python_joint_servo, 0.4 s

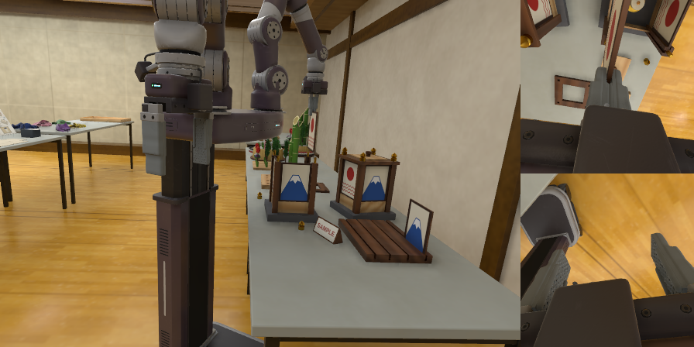R joints 60 28 1 118 0 33 -60, 238 -499 349, 0 0 -100, 0 -100 0, 94. L joints 62 -12 21 132 0 38 -123, 164 385 412, 0 1 -100, -88 -48 0, 4. Torso joints 875. Base. Camera 556 -877 443, -42 88 -22, 89 44 5
right.servo_j([1.050, 0.483, 0.022, 2.059, -0.001, 0.579, -1.049])
right.gripper.move(0.094)
left.servo_j([1.082, -0.215, 0.370, 2.311, -0.008, 0.669, -2.141])
left.gripper.move(0.004)
torso.move(0.875)
base.move(0.000, 0.000, 0.000)

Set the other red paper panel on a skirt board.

right.servo_j([1.050, 0.482, 0.023, 2.060, -0.001, 0.579, -1.049])
left.servo_j([1.014, -0.231, 0.391, 2.348, 0.004, 0.628, -2.073])
left.gripper.move(0.000)
